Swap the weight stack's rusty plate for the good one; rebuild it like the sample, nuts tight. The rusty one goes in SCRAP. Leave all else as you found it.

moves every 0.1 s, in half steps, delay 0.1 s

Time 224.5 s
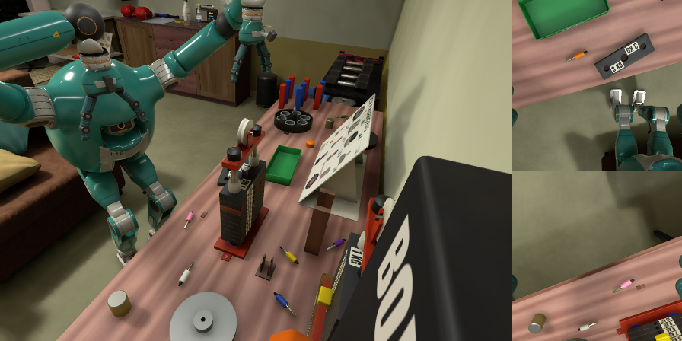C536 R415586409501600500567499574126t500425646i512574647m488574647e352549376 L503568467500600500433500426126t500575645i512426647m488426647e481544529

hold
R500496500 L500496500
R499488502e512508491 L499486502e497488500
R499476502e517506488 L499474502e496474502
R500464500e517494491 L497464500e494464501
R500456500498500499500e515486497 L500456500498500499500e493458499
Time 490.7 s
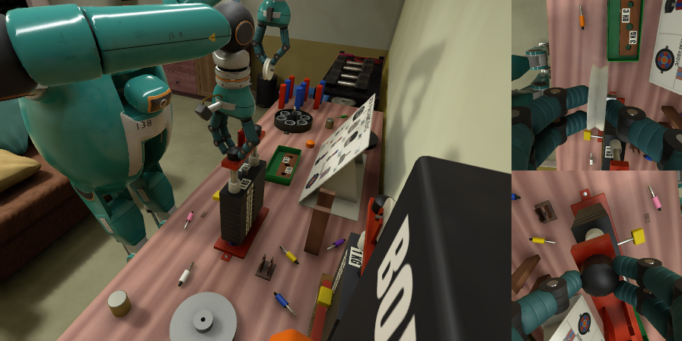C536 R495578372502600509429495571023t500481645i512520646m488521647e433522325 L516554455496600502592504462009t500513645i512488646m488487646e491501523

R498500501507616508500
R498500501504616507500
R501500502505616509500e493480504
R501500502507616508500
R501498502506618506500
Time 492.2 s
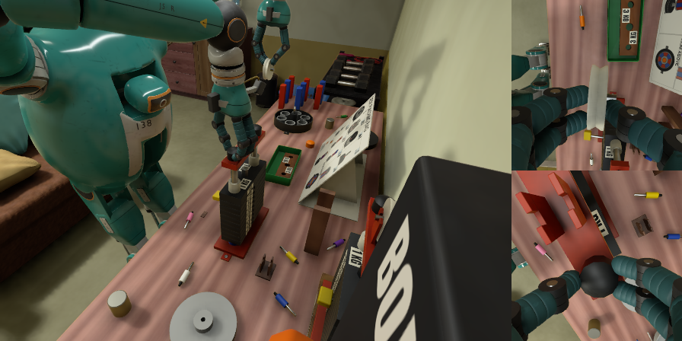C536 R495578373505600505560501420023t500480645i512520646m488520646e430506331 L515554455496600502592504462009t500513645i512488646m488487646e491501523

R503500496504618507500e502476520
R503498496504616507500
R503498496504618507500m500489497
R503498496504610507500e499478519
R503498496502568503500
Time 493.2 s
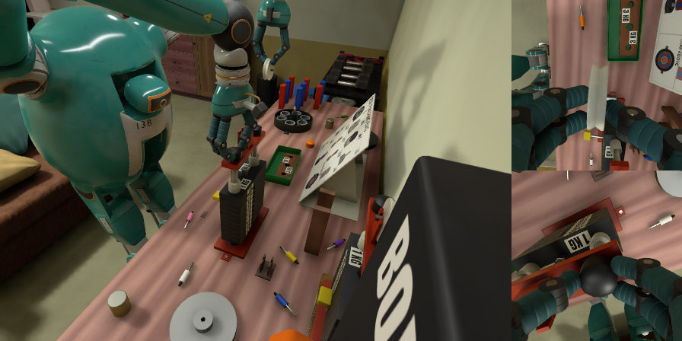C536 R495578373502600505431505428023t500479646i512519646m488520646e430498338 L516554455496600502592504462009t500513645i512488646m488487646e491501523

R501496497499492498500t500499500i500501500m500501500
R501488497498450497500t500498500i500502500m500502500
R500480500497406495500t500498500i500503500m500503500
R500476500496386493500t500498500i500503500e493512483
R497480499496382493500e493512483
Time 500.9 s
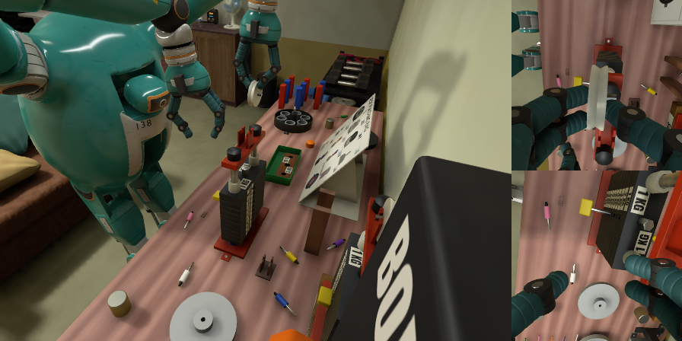C536 R475576386520598497598480500045t500468645i512530646m488531646e422503328 L505555406495600503593506463009t500513645i512488646m488487646e494499477

R484590541465402494500e568528531 L484506422
R490596540462404494500e578530546 L489506444
R496602534461404496500 L494514469
R506602527460408497500 L498518488500498500500
R515596515465426499500 L500510496
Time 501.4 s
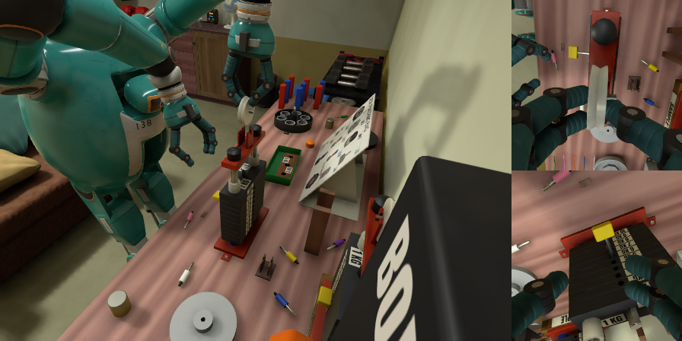C536 R471600395533594488555492583045t500468645i512530646m488531646e440511338 L501557387495600503593506463009t500513645i512488646m488487646e488504458

R518586504474446499500
R519564496486472499500e531540522 L500500500497500499500
R516542496e516526512
R508520498 L501498502500500500500
R502506499 L500498500
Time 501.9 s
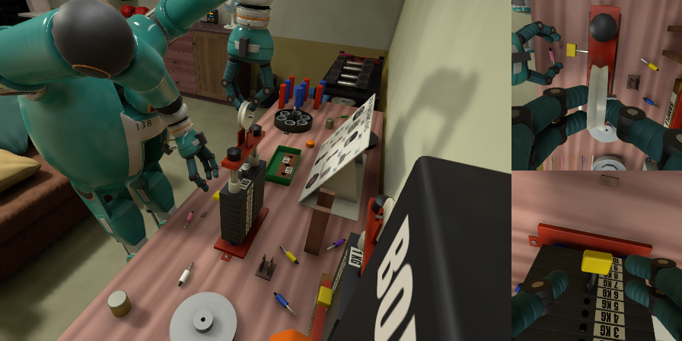C536 R476620397539591484517510598045t500468645i512530646m488531646e452523346 L501559386495600502593505464009t500513645i512488646m488487646e489504458

R499502498500500500500
hold
hold
L500506500
L500516500
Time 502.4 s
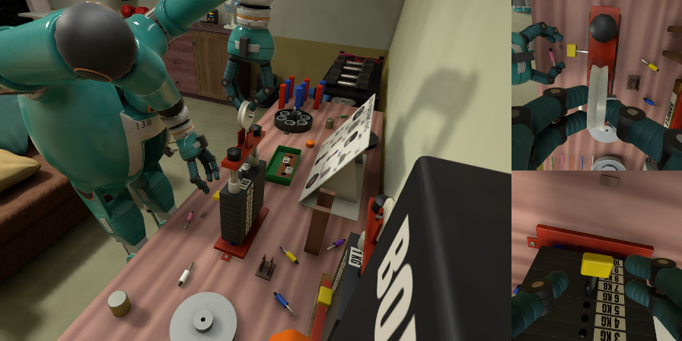C536 R476621396539590484517510598045t500468645i512530646m488531646e452524346 L501559386495600502593506464009t500513645i512488646m488487646e488504458

L501524502
L501528502
L500530500
L500530500
L500524500
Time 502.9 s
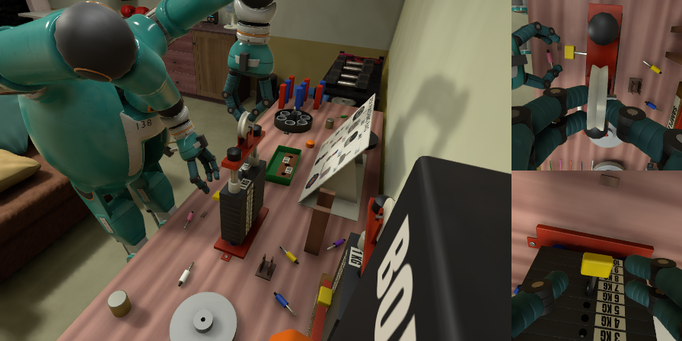C536 R476621397539590484517510598045t500468645i512530646m488531646e452524346 L501566386495600502593506464009t500513645i512488646m488487646e490507458

L500518500
hold
hold
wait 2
R502508499 Lt500490496i500510496m500509497
R505518497 L500498500t500496499i500503499m500503499
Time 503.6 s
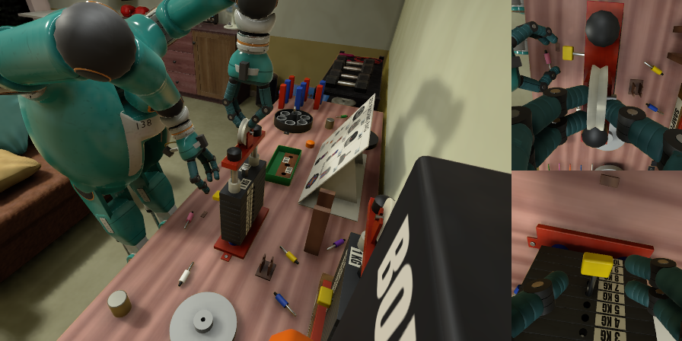C536 R476621396539590484517510598045t500468645i512530646m488531646e452524346 L501569386495600502593506464009t500513645i512488646m488487646e491508458

R510528494 L500498500t500501500i500499500m500499500
R514534492 L500496500t500502500i500498500m500498500
R513532495 L500488500t500503500i500497500m500497500
R510526497 L500478500t500504500i500496500m500496500
R505514497 L500470500t500509500i500490500m500491500
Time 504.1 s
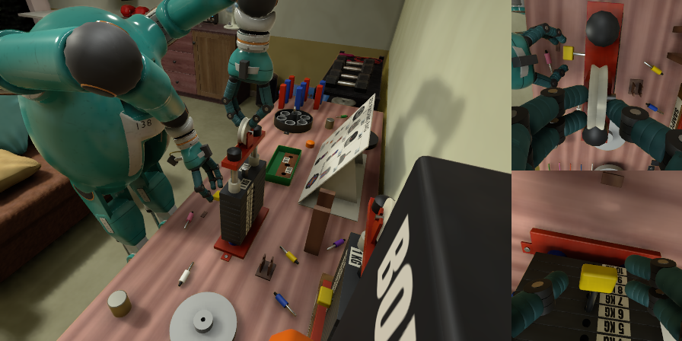C536 R479628395539591484517510598045t500468645i512530646m488531646e453530346 L501568386495600502593506464014t500516646i512485647m488485647e491508458

L498466501t500509500m500491500
R500500500 L500468500
L500474500
L500486500
hold
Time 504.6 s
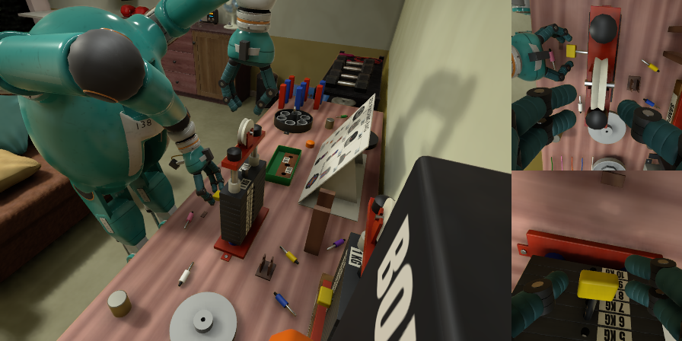C536 R480630395539590484517510598045t500468645i512530646m488531646e454531346 L501560386495600502593506464034t500526646i512476647m488475647e489505458

hold
hold
hold
hold
Rt500504500i500495500m500496500 L501500518
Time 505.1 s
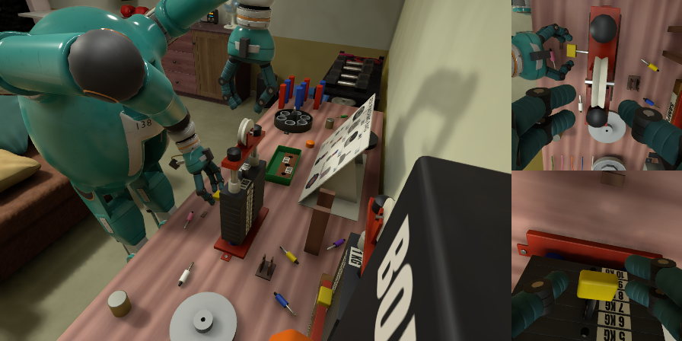C536 R480630395539590484517510598045t500468645i512530646m488531646e454531346 L501559386495600502593506464034t500526646i512475647m488475647e489505458

Rt500505500i500497500m500497500 L502498540
R508496498t500509498i500493499m500494499 L504496569
R513494495t500502500i500497500m500498500 L504494589e521472591
R518496492t500503501i500496501m500496501 L505494603e518474602
R522498490t500502502i500496501m500497501 L505496607e514482607
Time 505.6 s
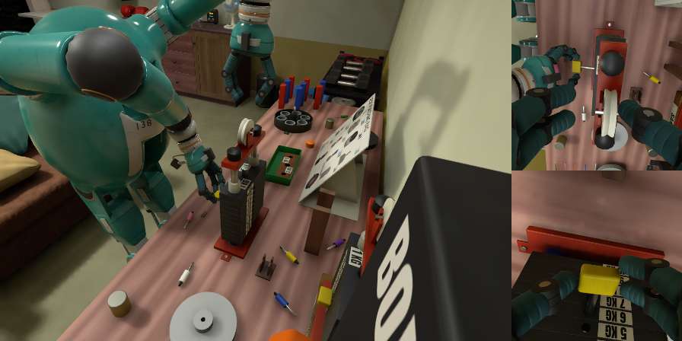C536 R481629394539590484517510598033t500475644i512525646m488526646e453530345 L502558400495600502593505464034t500526646i512475647m488475647e493500472

R528498489t500504500i500501500m500496500 L505494607e507486606
R525500488t500507498i500494498m500495499 L505494607
R522502490t500513495i500489496m500490497 L506496609
R520500491t500513495i500486496m500489496 L508494608
R518500492t500515495i500486496m500487496 L507496604
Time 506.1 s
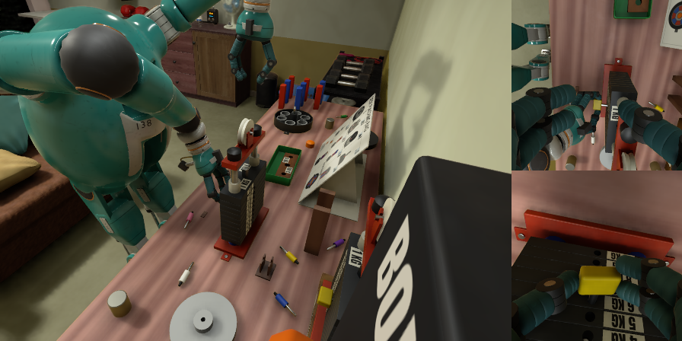C536 R487629392539591484517510598027t500479645i512522646m488523646e452529344 L503557429495600502593505464034t500526646i512475647m488475647e494497502

R513500495m500487496 L505496596
Rt500516494i500487496m500486496 L503496574
R503502498 L501498550
Ri500489497m500487496 L500498525
hold
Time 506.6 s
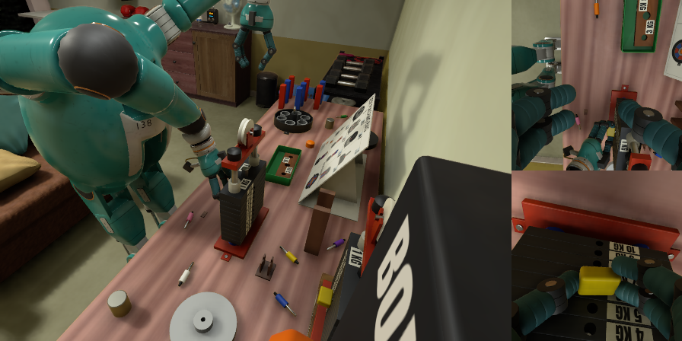C536 R490629391539591484517510598025t500479645i512520646m488522646e452529344 L504556452495600502593505464034t500526646i512475647m488475647e491500523

Rt500514495i500490497m500488496 L502500499
hold
hold
R499502498505500497500
R499502498510500494500
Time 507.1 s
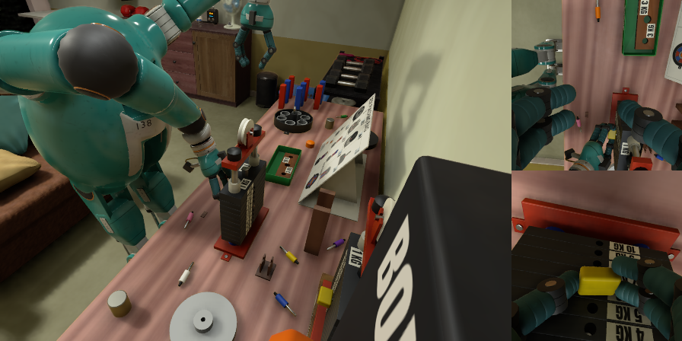C536 R490629391539591484517510598025t500479645i512520646m488522646e452529344 L504556453495600502593506464034t500526646i512475647m488475647e490501524

R498502497517500493500t500513496i500491498
R498502497521500493500e473508460
R499502498518500492500m500489497 Le497496499
R499502498515500494500
Rt500512496i500492498m500490497
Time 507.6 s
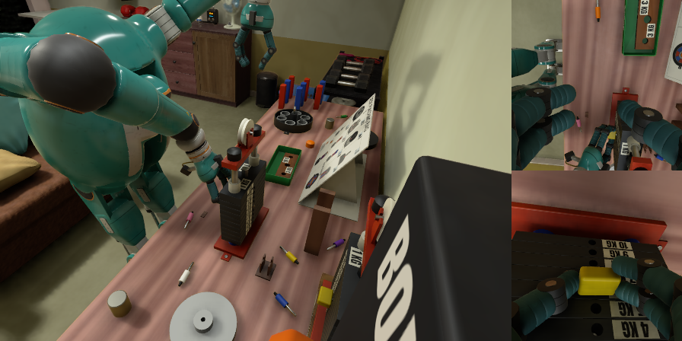C536 R490629390545589497517495598025t500479645i512520646m488522646e446531336 L504556453495600502593506464034t500526646i512475647m488475647e490500524

Rt500511496i500493498
Rt500510496m500491497
Rt500509497i500494499
hold
Rt500507498i500495499m500494498
Rt500502499i500498499m500498499
R500500500t500499500i500501500m500501500
Rt500498500i500502500m500502500
Rt500497500i500503500m500503500
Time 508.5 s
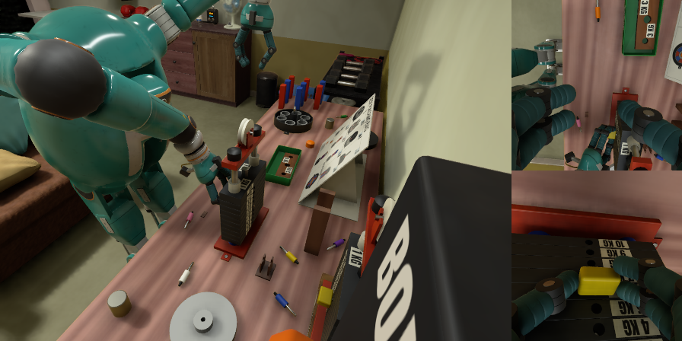C536 R490629390546589500516491598028t500477645i512521646m488524646e445532334 L504556453495600502593506464034t500526646i512475647m488475647e490500524

Rt500496500i500504500m500504500
R498498501t500488500i500514500m500512500
R493486499t500486500i500516500m500512500
R484468500i500512500
R473446497502502503500
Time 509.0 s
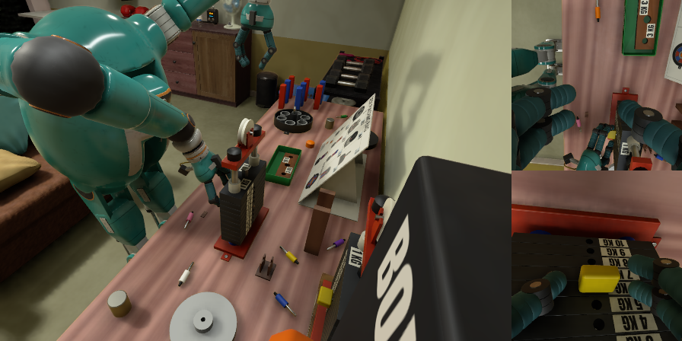C536 R489627390546589500517491598053t500464645i512535646m488535646e444531333 L504556453495600502593506464034t500526646i512475647m488475647e490500524

R464430493502504508500i500502500
R457420485502504512500
R451420474503506517500
R451424461502508520500
R449430450502508520500
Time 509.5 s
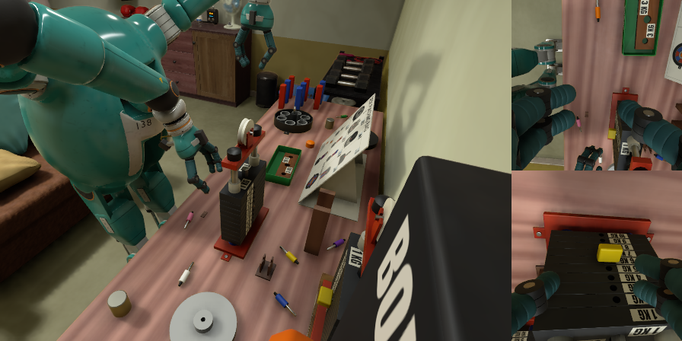C536 R477607386537593500521491597059t500461645i512538646m488538646e433515329 L504556453495600502593506464034t500526646i512475647m488475647e490500524

R449436441502508520500
R451438436501508518500
R452440435501508518500
R451440436500506521500
R451440438500506521500e416494481
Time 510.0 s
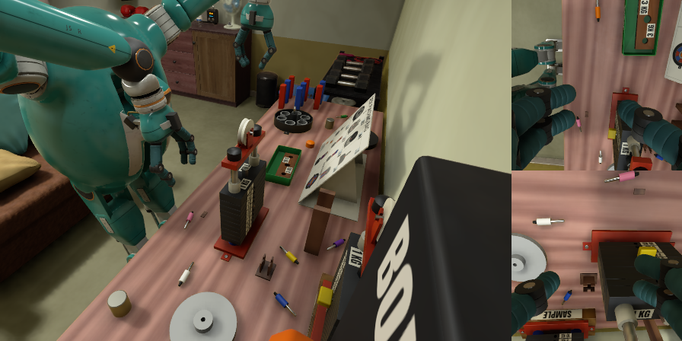C536 R463590370521598500529494595059t500461645i512538646m488538646e407505319 L504556453495600502593506464034t500526646i512475647m488475647e490500524

R451440438499508519500e419500486
R454444439499508519500e431508488
R459448443499508519500e446506494
R468462456500508516500
R479474471500506512500
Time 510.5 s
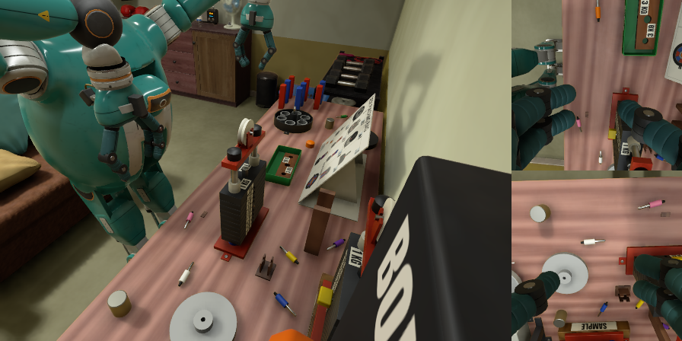C536 R450575354505600500536498593059t500461645i512538646m488538646e386506315 L504556453495600502593506464034t500526646i512475647m488475647e490500524

R489486485
hold
R502500499498500501500
hold
hold
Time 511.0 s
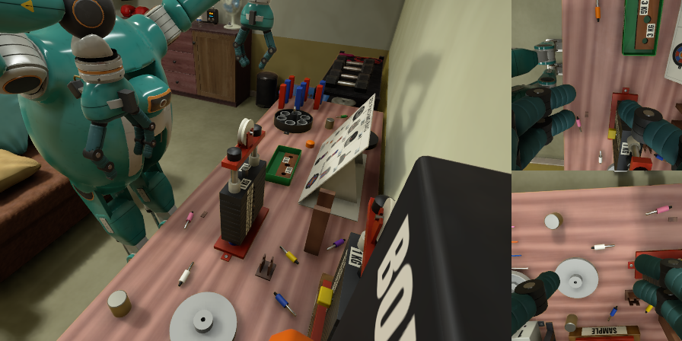C536 R448572351501600500538500593059t500461645i512538646m488538646e383506315 L504556453495600502593506464034t500526646i512475647m488475647e490500524

hold
hold
hold
hold
hold
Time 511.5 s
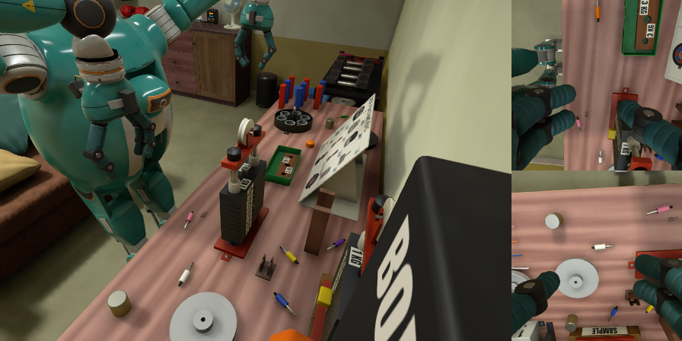C536 R448572351501600500538500593059t500461645i512538646m488538646e383506315 L504556453495600502593506464034t500526646i512475647m488475647e490500524

hold
hold
hold
hold
hold
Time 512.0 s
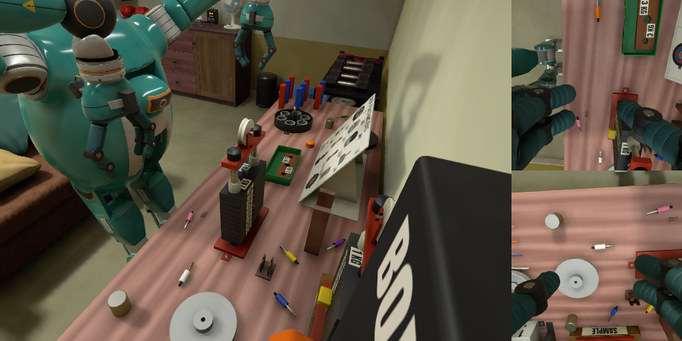C536 R448572351501600500538500593059t500461645i512538646m488538646e383506315 L504556453495600502593506464034t500526646i512475647m488475647e490500524

done
